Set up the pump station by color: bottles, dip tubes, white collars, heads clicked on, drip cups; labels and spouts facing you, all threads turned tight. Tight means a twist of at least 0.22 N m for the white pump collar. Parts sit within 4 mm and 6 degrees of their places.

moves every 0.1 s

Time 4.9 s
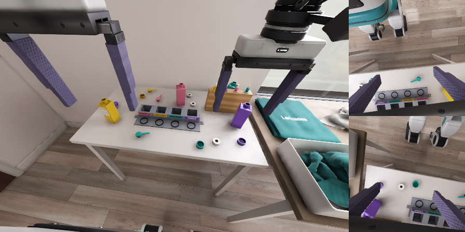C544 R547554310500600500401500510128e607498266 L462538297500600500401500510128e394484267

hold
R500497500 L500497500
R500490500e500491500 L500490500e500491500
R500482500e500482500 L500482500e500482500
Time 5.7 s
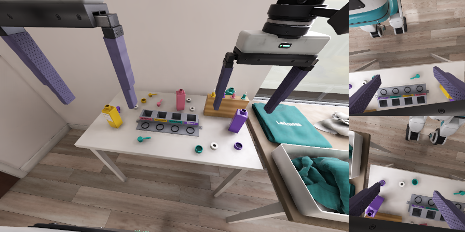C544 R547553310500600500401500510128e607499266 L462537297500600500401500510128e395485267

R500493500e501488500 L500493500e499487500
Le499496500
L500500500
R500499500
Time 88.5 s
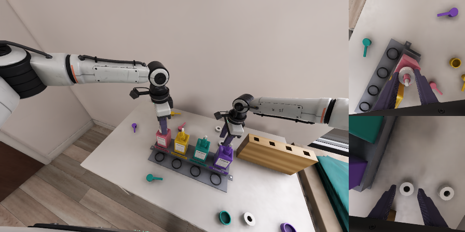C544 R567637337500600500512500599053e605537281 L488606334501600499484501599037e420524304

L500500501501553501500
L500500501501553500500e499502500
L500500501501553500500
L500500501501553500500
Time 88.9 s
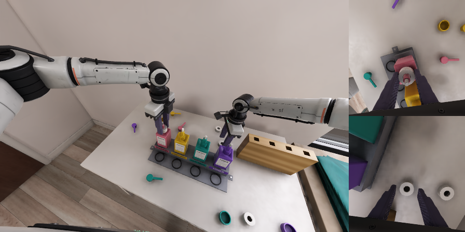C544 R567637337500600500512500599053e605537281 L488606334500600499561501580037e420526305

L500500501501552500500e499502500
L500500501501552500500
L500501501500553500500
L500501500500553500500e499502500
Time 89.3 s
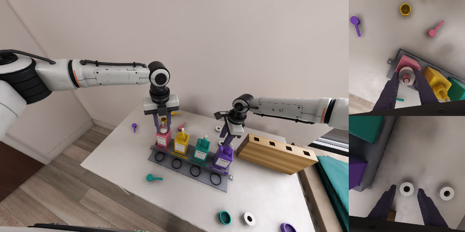C544 R567637337500600500512500599053e605537281 L488606335500600500599500511037e420528305

L500501500500553500500
L500501501500553500500
L500501501500552500500e500501500
L499501500500549500510
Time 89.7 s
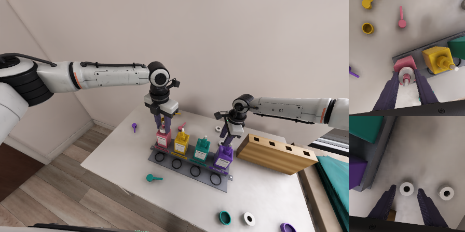C544 R567637337500600500512500599053e605537281 L488606335500600499577499436037e420528305

L499501500501531500500
hold
hold
hold
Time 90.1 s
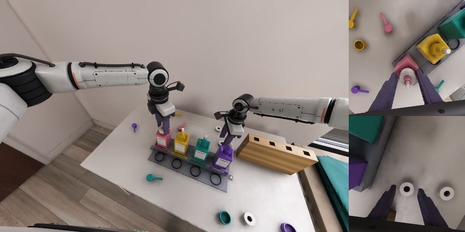C544 R567637337500600500512500599053e605537281 L487606335501600500557500418047e419529305

L501500500
L501499500500496501500
L500499500500476500500
L500500500500455500500e501497500
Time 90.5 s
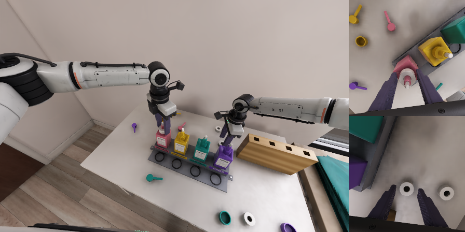C544 R567637337500600500512500599053e605537281 L488606335500600500569500428047e419529305

L500500500500446500500
L500500500500444500500e499495499
L500500500500444500500
L500499500500444500500
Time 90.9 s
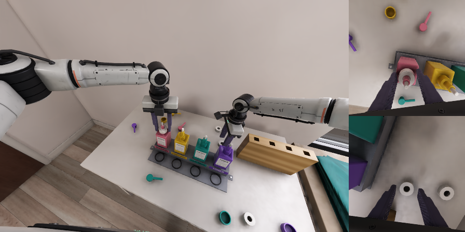C544 R567637337500600500512500599053e605537281 L488606335500600500600500493047e420527305

L500500500500444500500e499495499
L500500500500445500500
L500500499500445500500
L500500500500444500500e500495499
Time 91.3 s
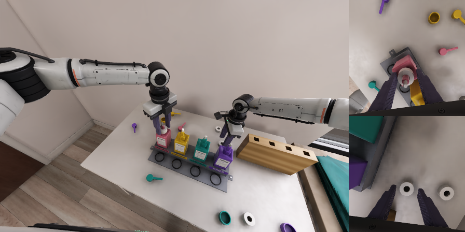C544 R567637337500600500512500599053e605537281 L488606334500600500563500578047e420526305

L500499500500444500500
L500499500500444500500
L500500500500444500500e502495500
L500500500500444500500
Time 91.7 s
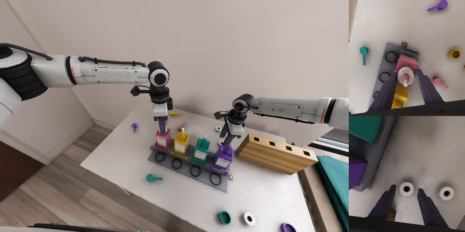C544 R567637337500600500512500599053e605537281 L488606335500600500482500598047e420524304

L500500500500444500500e501494499
L500500500500444500500
L500499500500444500500e501494499
L500500500500444500500
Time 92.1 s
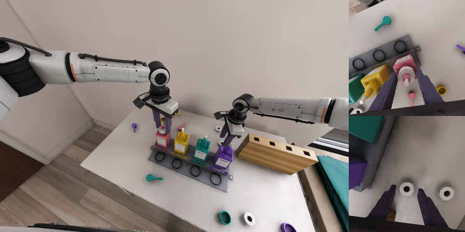C544 R567637337500600500512500599053e605537281 L488606334500600500413500550047e421521304

L500500500500445499500e501494499
L500500500500449499487
L500499500500468500500
L500500500500489500500
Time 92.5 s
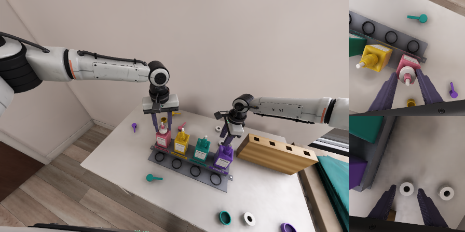C544 R567636337500600500512500599053e605537281 L488606334500600500401500486047e422519304

hold
hold
hold
L500500500500525500495
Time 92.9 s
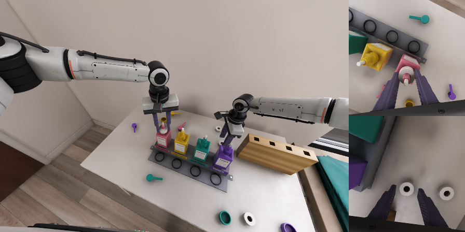C544 R567636337500600500512500599053e605537281 L488606335500600500402500481037e421519304

L500500500500549501500e500504501
L500500500500557501500
L500500500500557501500e500505501
L499500500500557501500
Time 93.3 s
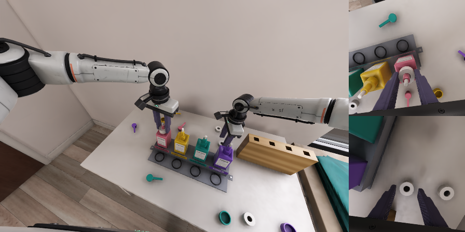C544 R567637337500600500512500599053e605537281 L488606334501600500413501549037e421522304

L499500500500558501500e501504501
L499500501501558501500
L499500501501558501500e500501500
L499500501501558500500
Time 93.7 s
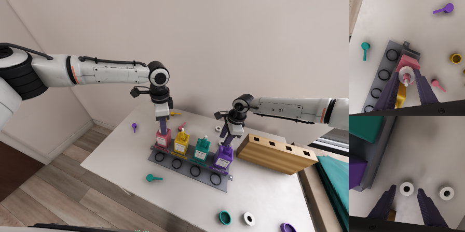C544 R567637337500600500512500599053e605537281 L488606334500600499494501600037e420524304

L499500501501558500500
L500500501501558500500e499502500
L500501501501557500500
L500501501501557500500
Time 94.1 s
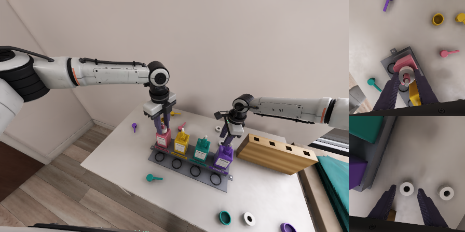C544 R567636337500600500512500599053e605537281 L488606334500600499573501568037e420526305

L500501502501558500500e499503500
L501501502501558499500
L501501501501556499500
L501500500500546500500e500501500
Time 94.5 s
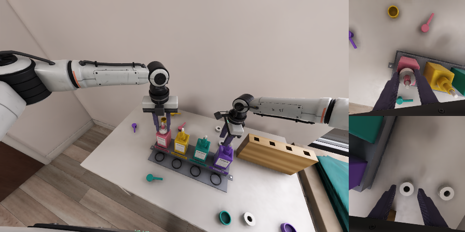C544 R567637337500600500512500599053e605537281 L488606335500600500599500488037e419528305

R500501500 L500500500500533500500
R500509500 L500500500500522500500
R499516500 L500500500500514500500
R500518500 L500500500500509500500
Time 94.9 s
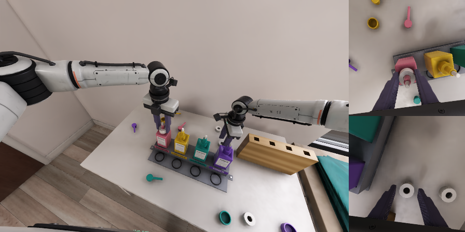C544 R567640337500600500512500599053e604539281 L488606335500600500589500454038e419528305

R500515500 L500500500500506500500
R500509500
hold
hold
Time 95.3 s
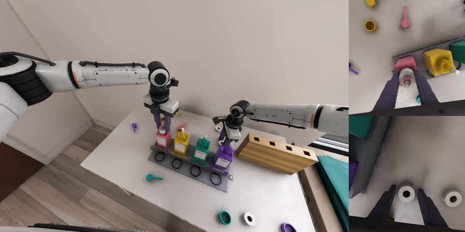C544 R567644337500600500512500599053e603541282 L488606335500600500586500450037e419528305

hold
L499500500500509500500
L499500500500517500500
L499500500500516500500
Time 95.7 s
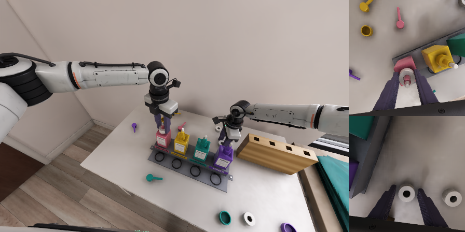C544 R567644337500600500512500599053e603541282 L488606335501600500578500437037e419529305

L499500500500512501500e501497500
L499500500500509501500
L499500500500506500500
L499500500500504500500
